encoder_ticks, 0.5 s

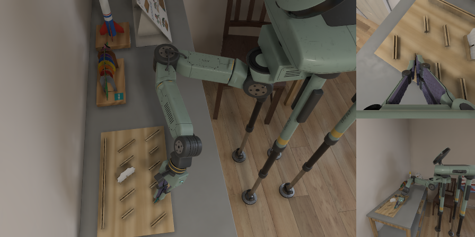R joints 20 99 -90 122 -113 74 74, 642 341 42, 43 30 -85, 54 -84 -2, 2. Torso joints 603. Base. Camera 596 688 1065, -4 -55 -84, -99 11 -2
2281,3175,1022,3437,767,2885,2895,2,603,0,0,2048

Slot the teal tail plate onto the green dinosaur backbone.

2284,3197,1061,3431,810,2901,2879,0,603,0,0,2048
